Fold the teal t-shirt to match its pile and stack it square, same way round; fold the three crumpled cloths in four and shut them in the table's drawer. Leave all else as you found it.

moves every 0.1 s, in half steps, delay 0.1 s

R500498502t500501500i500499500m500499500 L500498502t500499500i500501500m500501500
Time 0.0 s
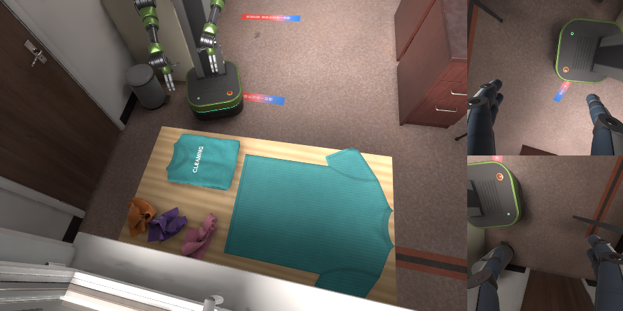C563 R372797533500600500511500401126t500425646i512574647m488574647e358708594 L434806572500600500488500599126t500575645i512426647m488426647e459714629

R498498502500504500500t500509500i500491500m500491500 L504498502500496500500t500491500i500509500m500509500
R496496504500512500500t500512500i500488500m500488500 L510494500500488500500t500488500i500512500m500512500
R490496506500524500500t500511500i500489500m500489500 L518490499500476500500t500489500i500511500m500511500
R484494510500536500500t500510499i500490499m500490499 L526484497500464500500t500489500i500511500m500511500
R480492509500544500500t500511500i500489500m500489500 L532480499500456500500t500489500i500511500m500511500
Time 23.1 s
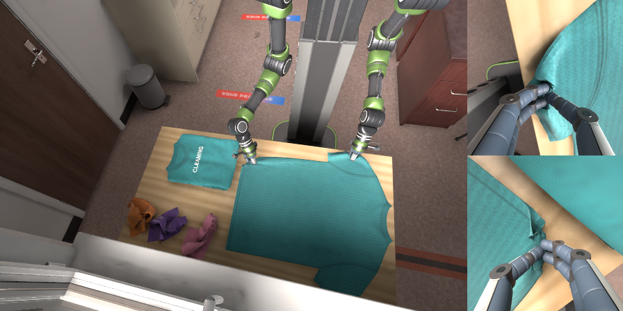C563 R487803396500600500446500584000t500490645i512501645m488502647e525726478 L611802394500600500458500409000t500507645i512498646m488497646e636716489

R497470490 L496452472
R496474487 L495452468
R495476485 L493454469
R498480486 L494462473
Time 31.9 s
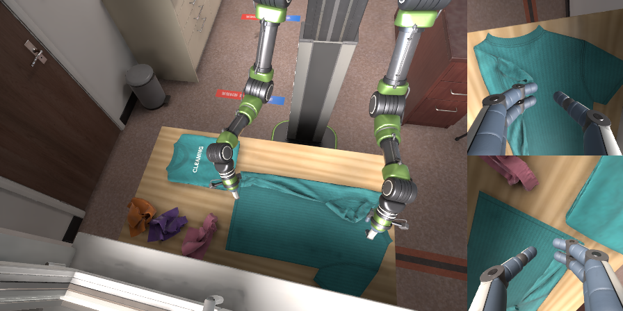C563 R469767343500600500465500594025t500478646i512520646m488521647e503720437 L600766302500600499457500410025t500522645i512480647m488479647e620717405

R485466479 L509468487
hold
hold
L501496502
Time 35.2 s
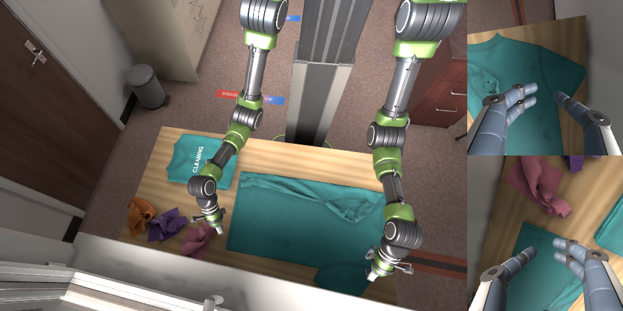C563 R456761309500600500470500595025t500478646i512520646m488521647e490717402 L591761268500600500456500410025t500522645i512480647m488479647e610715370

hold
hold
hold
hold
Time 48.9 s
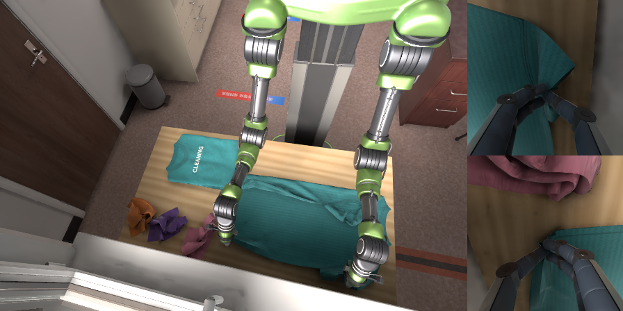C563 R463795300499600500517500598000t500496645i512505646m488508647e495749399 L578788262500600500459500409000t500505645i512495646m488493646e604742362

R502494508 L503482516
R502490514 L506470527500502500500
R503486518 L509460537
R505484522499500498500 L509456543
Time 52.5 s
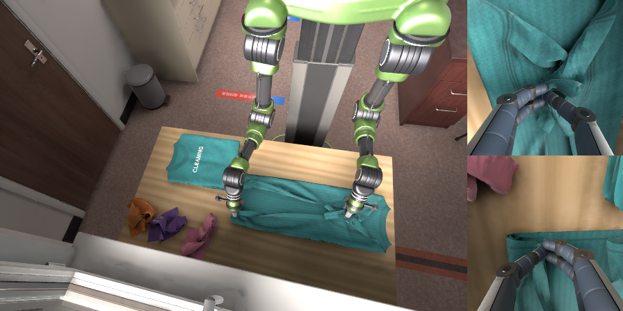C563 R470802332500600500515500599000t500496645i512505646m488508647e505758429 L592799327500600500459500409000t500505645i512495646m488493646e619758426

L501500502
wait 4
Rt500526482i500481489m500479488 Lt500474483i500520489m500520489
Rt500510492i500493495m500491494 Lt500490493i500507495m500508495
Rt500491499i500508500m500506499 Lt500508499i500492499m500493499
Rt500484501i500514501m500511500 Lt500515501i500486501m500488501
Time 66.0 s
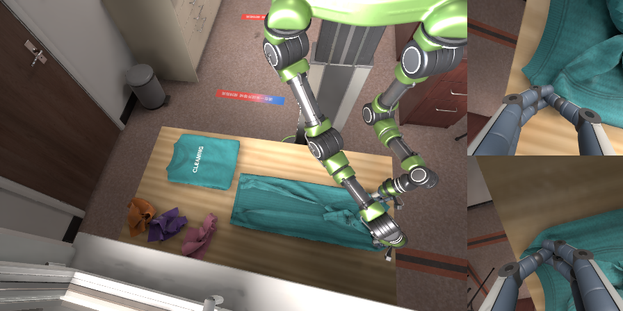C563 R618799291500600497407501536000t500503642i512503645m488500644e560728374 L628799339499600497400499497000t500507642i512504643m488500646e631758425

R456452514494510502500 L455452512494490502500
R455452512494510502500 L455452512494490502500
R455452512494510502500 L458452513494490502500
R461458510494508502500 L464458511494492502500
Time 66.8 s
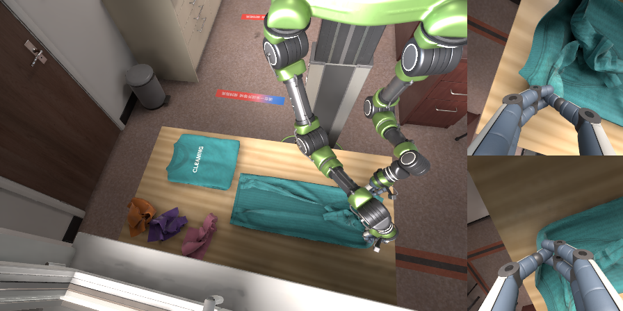C563 R605785294498600491411503545000t500503642i512503644m488500644e552739383 L616784342498599490401497487000t500506642i512504643m488500646e633757431

hold
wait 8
R497498503
R491490505497502499500 L493492504
R483482505 L483482505498498501500
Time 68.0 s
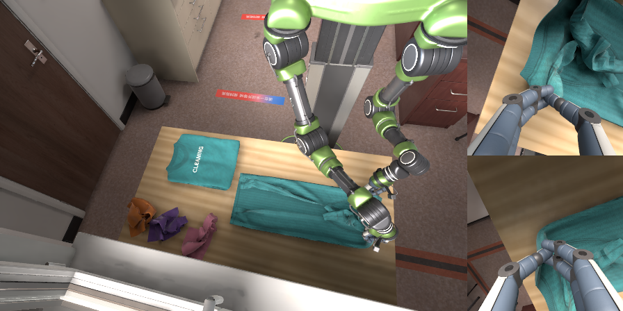C563 R605784294498600491411502545000t500503642i512503644m488500644e552739383 L616784342498599490401496487000t500506642i512504643m488500646e633757431

R473470508496504499500 L471470509496498501500
R463460509494504502500 L464460511494498502500
R457454511492506502500 L458456513494498502500
R455452512492506502500 L455452512494496502500
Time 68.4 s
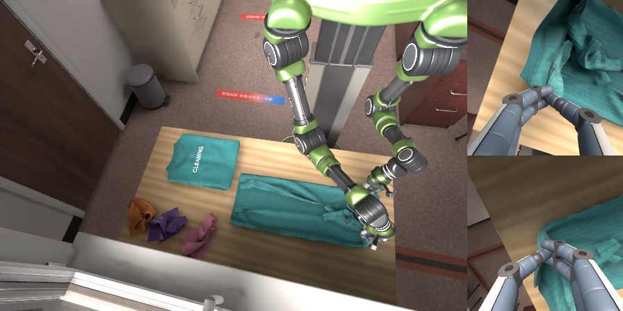C563 R602781294498599489412504547000t500503642i512503644m488500644e550741385 L612780342497599488401496486000t500506642i512504643m488500646e635757432

R455452512 L455452512494496502500
R456454514494504502500 L455454512494496502500
R461458510494504502500 L461460510494498502500
R469468509 L469468509
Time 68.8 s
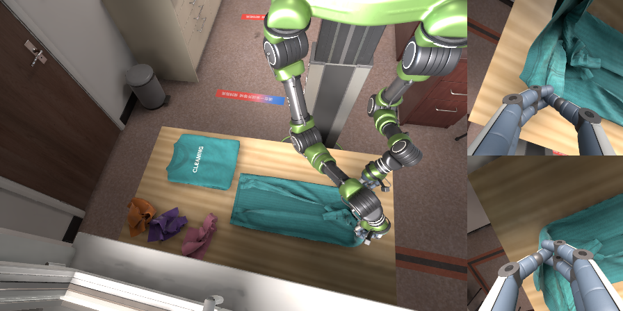C563 R595773296497599485413505549000t500503642i512503644m488500644e547744388 L605773344497599485401495484000t500506642i512504643m488500646e637757431

L483480507
R493490504 L491490505499500503500
hold
hold
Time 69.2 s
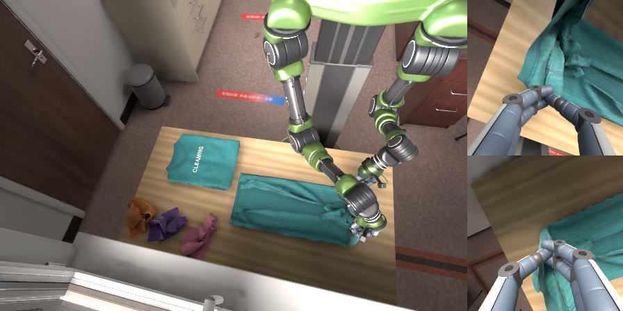C563 R591769297496599483414505550000t500503642i512503644m488500644e546745389 L601769345496599483401494484000t500506642i512504643m488500646e638757430

hold
R499498503 L501498502
R499488503e498492501 L499490503e499492498
R499472503e498476501 L499474503e499476496
R499454503e500460500 L499454503e501460496
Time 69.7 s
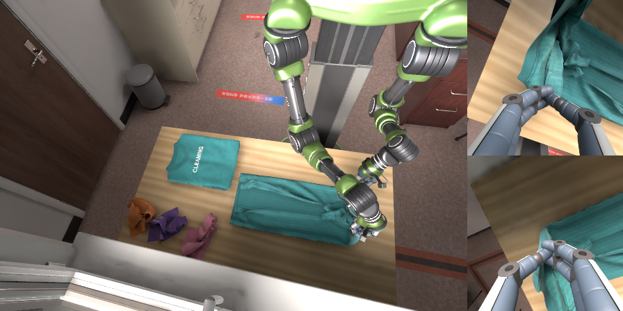C563 R591769297496599483414505550000t500503642i512503644m488500644e546745389 L601769345495598483402493484000t500506642i512504643m488500646e638757431

R499442503e500448500 L499442503e500450494
R499440503e500446500 L499440503e498446494
R499448503e499446503 L499450503e500446500
R498466501e499462503 L499466503e501458502
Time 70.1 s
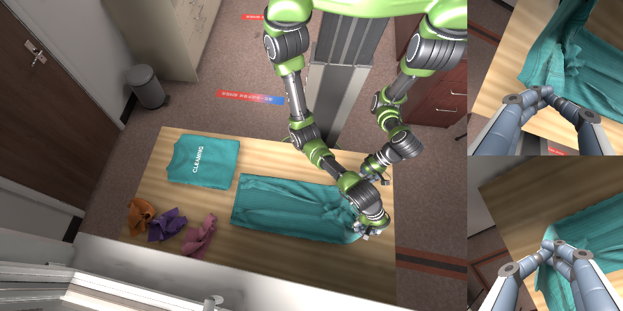C563 R591760297496599483414505550000t500503642i512503644m488500644e546737389 L601760345495598483402493484000t500506642i512504643m488500646e638750430

hold
hold
hold
hold
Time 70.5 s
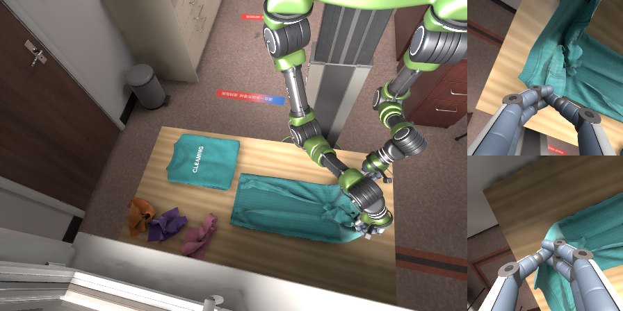C563 R591756297496599483414505550000t500503642i512503644m488500644e545732389 L601756345495599483402493484000t500506642i512504643m488500646e638744431

B500497500
B500489500
L499498503 B500478500
R493498504497500499500 L493498504499500498500 B500467500
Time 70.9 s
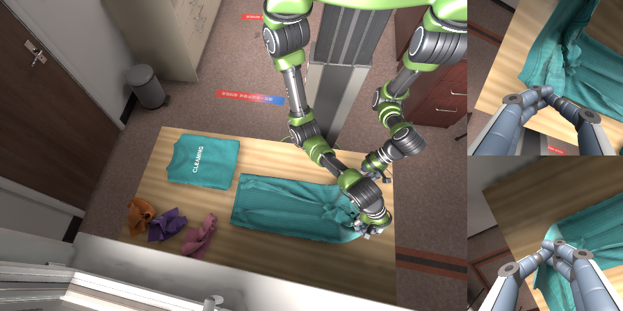C563 R589756297496599483414505550000t500503642i512503644m488500644e544732390 L600756345495598483402492484000t500506642i512504643m488500646e637744431

B500457499
R493498504 B500448499
B499441499
B499435499
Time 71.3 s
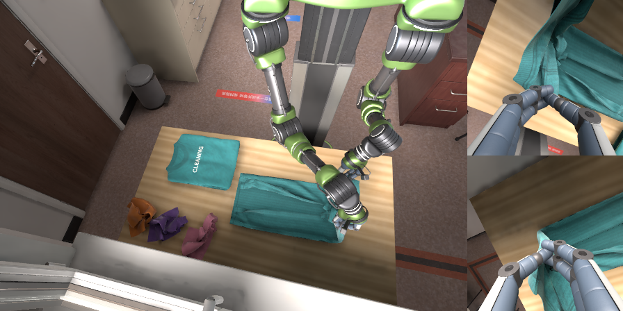C563 R570756301496598482414506550000t500503642i512503644m488500644e528733394 L580756349496598483401493484000t500506642i512504643m488500646e621744434

B500431499
B500429499
B500428500
B500428499
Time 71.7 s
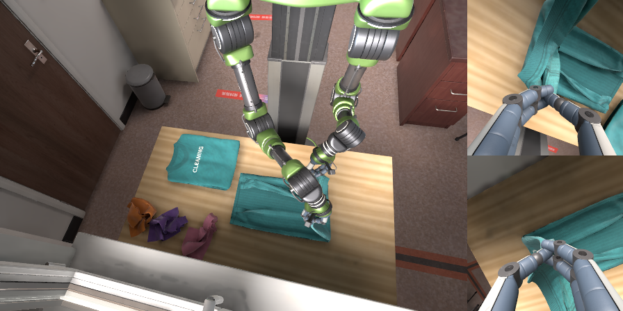C563 R542756307496598482414506550000t500503642i512503644m488500644e501733400 L553756356496599483401493485000t500506642i512504643m488500646e594744440

L501498502 B500430499
B499435499
B499441500
B500447499
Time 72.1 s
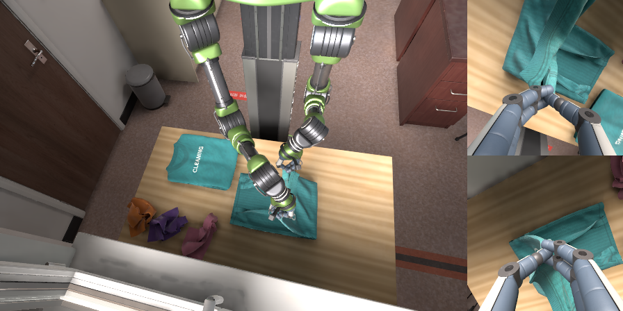C563 R514756314497598482414506551000t500503642i512503644m488500644e473733406 L525756362496599483401493485000t500506642i512504643m488500646e566744446

B500455499
B500465499
B500476500
B500486500
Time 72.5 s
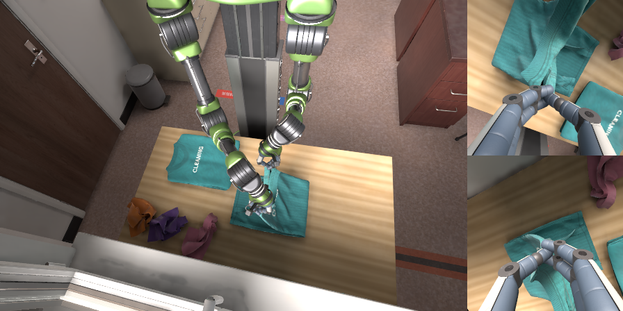C563 R497756318497598482414506551000t500503642i512503644m488500644e454733410 L507756365496599483401494485000t500506642i512504643m488500646e547745450

hold
hold
hold
hold
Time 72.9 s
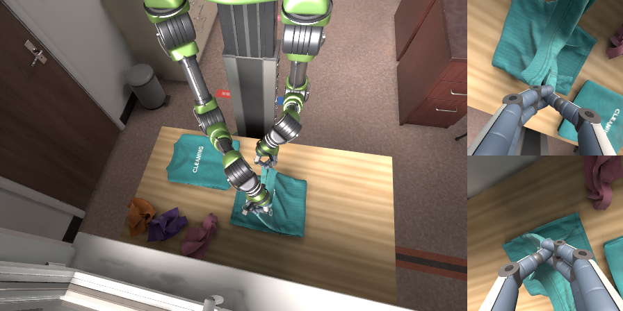C563 R496756318496598482414506551000t500503642i512503644m488500644e451733411 L506756366496599483401493485000t500506642i512504643m488500646e544744451

hold
hold
hold
hold
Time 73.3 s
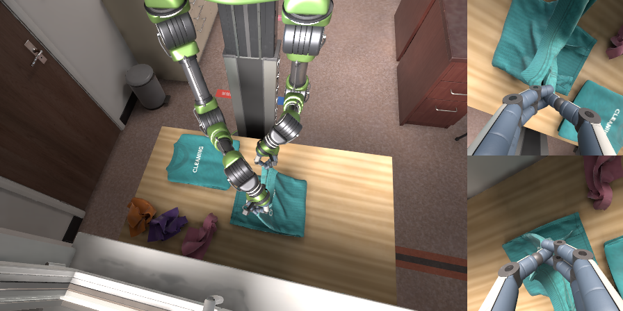C563 R495756318496598482414506551000t500503642i512503644m488500644e451733411 L506756366496599483401493485000t500506642i512504643m488500646e544745451

hold
hold
hold
hold
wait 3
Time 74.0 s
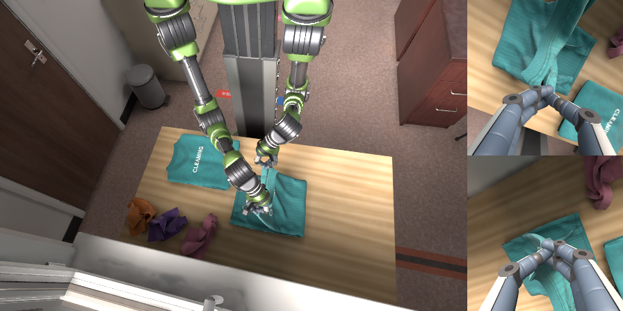C563 R495756318496598482414506551000t500503642i512503644m488500644e451733411 L506756366496599483401493485000t500506642i512504643m488500646e544745451

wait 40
R495504504499498496500 L493506504499500496500
R489512504499498492500 L487514504499500490500
R480526504500496485500 L479526507499500484500
R474534504500496479500 L473534507500500479500
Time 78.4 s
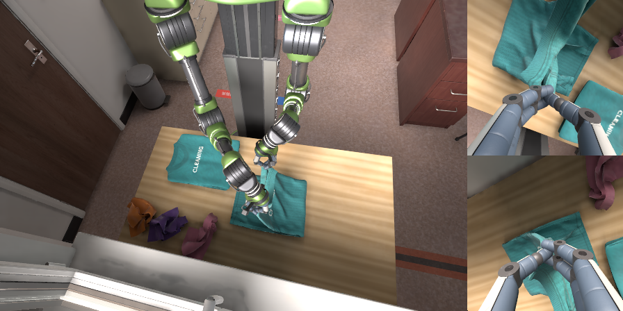C563 R495758318499598482414508550000t500503642i512503644m488500644e450733412 L505758366499599483401496485000t500506642i512504643m488500646e545744451

R471540503500494475500 L468540506500500475500
R471542503500494475500 L466542506500500475500
R471542503500494475500 L466542506498500473500
R470542505498494475500 L468542506498500475500
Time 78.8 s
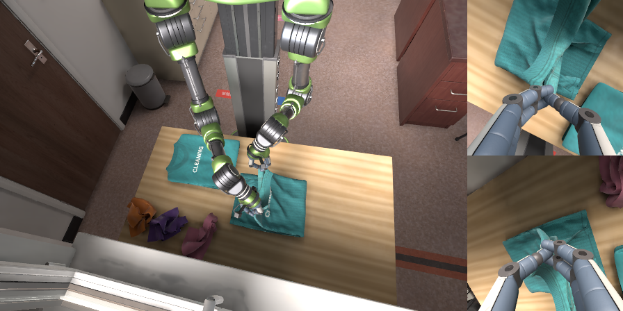C563 R491764318513598483414519547000t500503642i512503644m488500644e445736415 L501764367513598483402510485000t500506642i512504643m488500646e547745448

R470540505498492475500 L469540508500502475500
R471540507498492475500 L469538508502502474500
R470538505498492475500 L467538508502502474500
R469540508498492475500 L469538508502502474500
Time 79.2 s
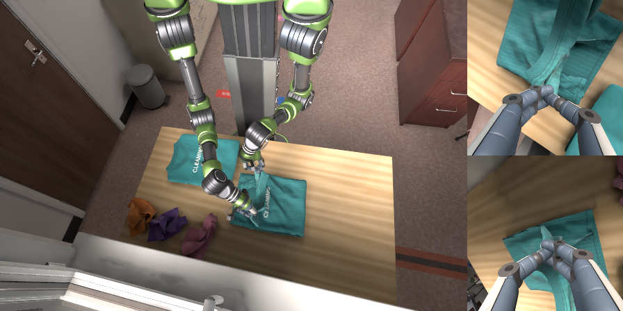C563 R486771319527595483416532543000t500503642i512503644m488500644e440738419 L496771368527595483404525486000t500506642i512504643m488500646e548746443

R469538508498492475500 L469538508502502474500
R471538507498492475500 L470538510502502474500
R473538507497492476500 L469538508502502474500
R473540507497492476500 L471538509502502474500
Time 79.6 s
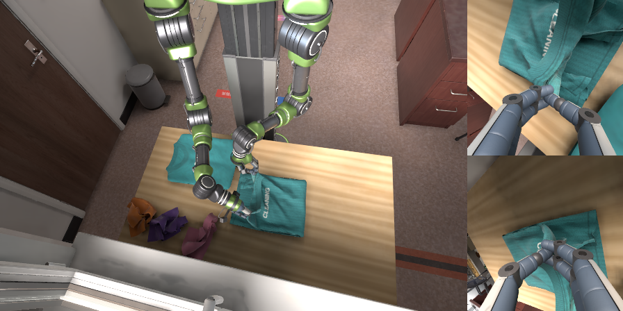C563 R482778320541590484419544539000t500503642i512503644m488500644e436740421 L491778369541590484409539487000t500506642i512504643m488501645e544746437

R473540508493494477500 L473538507505502475500
R475540508491494478500 L475540506507502475500
R477540507491494480500 L477540505507502477500
R477540507490494480500 L477540505507500477500
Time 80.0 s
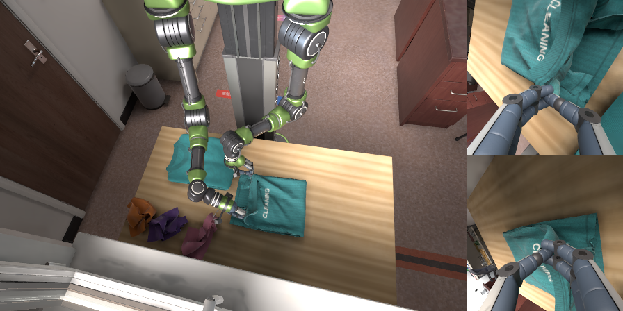C563 R478784321553583482424556534000t500503642i512503644m488500644e433740423 L487784369554583486416553489000t500506642i512504643m488501645e539747432

R479540507490494480500 L477540507509500476500
R479538507490496480500 L477540505509500476500
R483532505492496482500 L480534504508500479500
R485524505493498485500 L487526504505500484500i500516490
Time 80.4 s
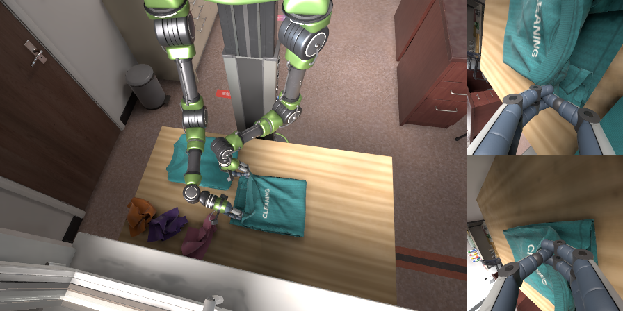C563 R474791321563575480430566529000t500503642i512502644m488500644e430740422 L483791370565575490424565492000t500504641i512504643m488503644e532746427

R493516504 L493514504
L497506503
hold
R501498502
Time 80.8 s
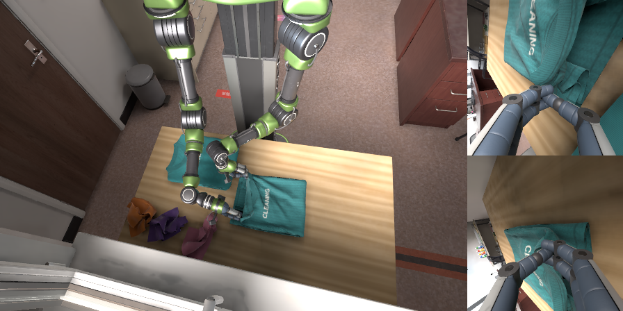C563 R473794322567571479434570527000t500503642i512502644m488500644e429739421 L482794371569571491428569493000t500504641i512504643m488503644e528746425

hold
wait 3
R503500501 L503500501
R504500501500498500500
hold
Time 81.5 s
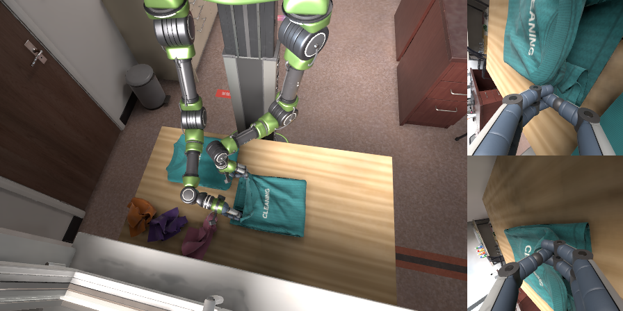C563 R473794322567571479434570527000t500503642i512502644m488500644e429739421 L482794371569572491428569493000t500504641i512504643m488503644e528746425

R503498501
hold
hold
R499496503497500497500 L501496502499500496500
R496492501495500491500 L503494501499502490500
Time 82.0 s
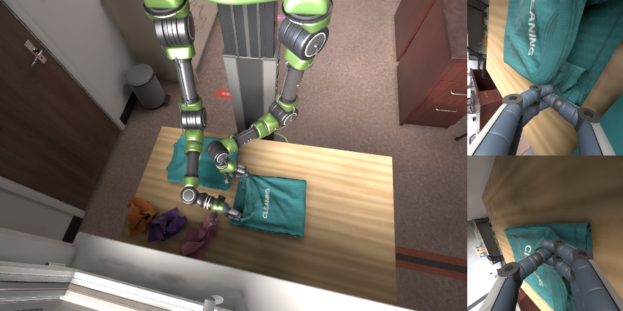C563 R473794322567571479433570526000t500503642i512502644m488500644e429739420 L482794371569572491428569493000t500504641i512504643m488503644e528746425

R494490502493500483500 L503490501496504482500
R492486502491500480500 L503486501495504477500
R490484503490498476500 L503484501496504474500
R490484503488498475500 L503484501495504472500
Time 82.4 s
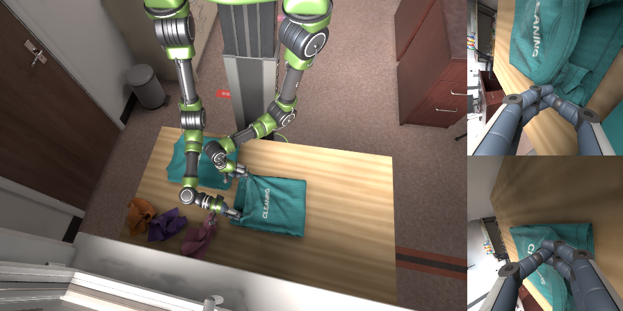C563 R472792322572566477439575524000t500503642i512502644m488500644e428739420 L482792370575566489434574493000t500504641i512504643m488503644e526745424

R490484503487498473500 L503484501495504472500
R492484502488498475500 L505486503495506472500
R492484502491500478500 L504486501495504477500
R494488502493500483500 L505490503496504482500
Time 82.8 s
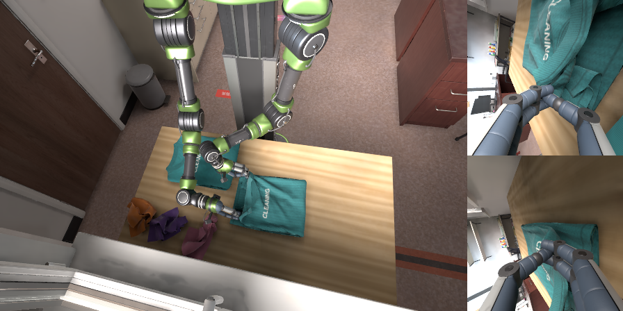C563 R471790322581552474451585518000t500503642i512502644m488500644e427738417 L483790370584553486446584493000t500504641i512504643m488503644e521744422

L503494501
R501496502498498494500
L501498502499500498500
hold
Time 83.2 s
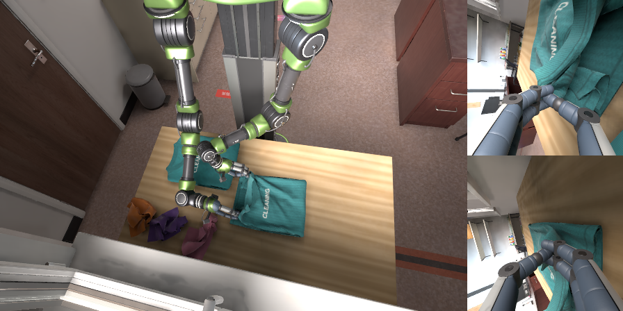C563 R470788322585545472457589515000t500503642i512502644m488500644e426737415 L483788370587546484453588492000t500504641i512504643m488503644e519744422

hold
R501498502
hold
Rt500516489i500486492m500486492 Lt500485491i500511493m500513492
Rt500500498i500499498m500500498 Lt500497498i500497499m500498498
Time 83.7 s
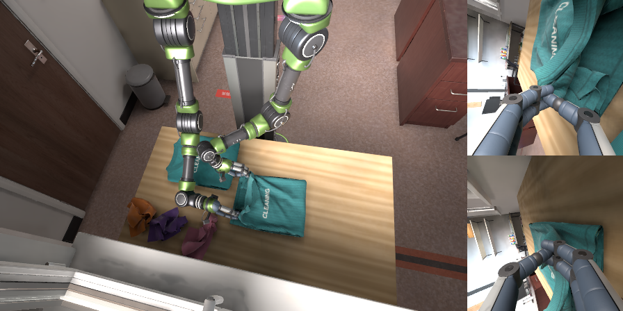C563 R470788322585545473458589515000t500503642i512502644m488500644e426736414 L483788370588545484453588492000t500504641i512504643m488503644e519744422

Rt500484503i500511502m500513502 Lt500510504i500483503m500484502
Rt500481504i500513502m500515502 Lt500513504i500481503m500482502
Lt500512504m500485502
Rt500490502m500508501
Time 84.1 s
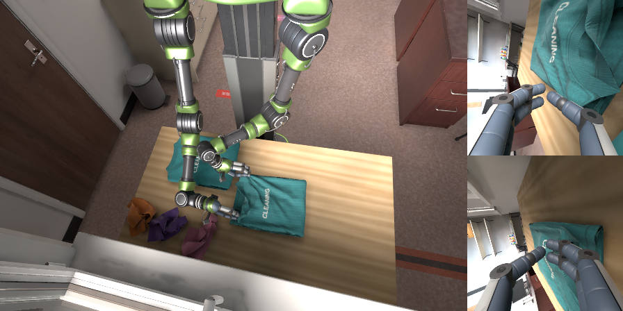C563 R470788322585545473458589515006t500488644i512512646m488511646e426736414 L483788370588545484453588492008t500514644i512489646m488489646e519744421

hold
hold
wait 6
R503498501502500508500t500497500i500504500m500504500 L501496502500500506500t500504500i500496500m500496500
R503496501505502515500 L501494502500500515500
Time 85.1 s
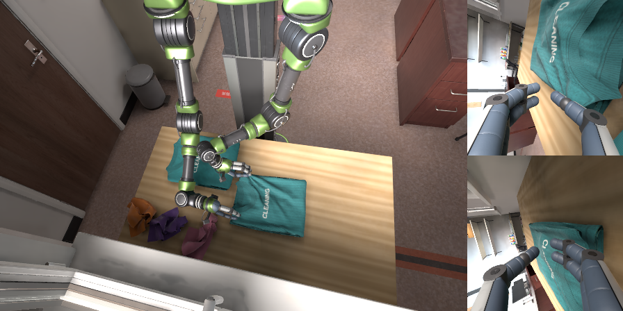C563 R470788322585545473458589515017t500482645i512516646m488516646e426736414 L483788370588545484453588492016t500517645i512484647m488484646e519744422

R503492503508502525500m500503500 L499490503502498527500i500497500m500497500
R501488504510502532500 L499490504503498535500
R501486502514502538500 L499488504505498541500
R500486500515502539500 L499488504505498542500
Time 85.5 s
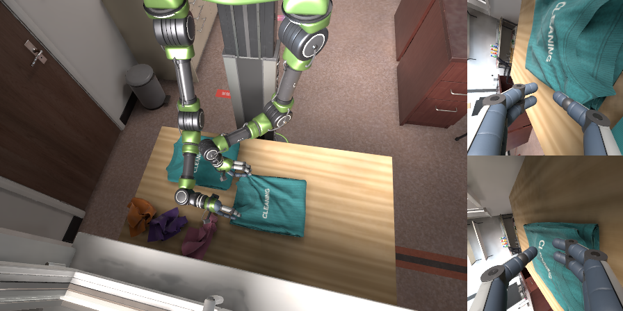C563 R470788322579555474448583518023t500479646i512520647m488520646e427739419 L483787371582555485443582493024t500521645i512480647m488480646e523745423

R500486500515502539500 L499488503505498542500
R503488501515502539500 L499490503503498541500
R503492501515502539500 L499492503503498541500
R500494500515504539500 L499494504503498541500
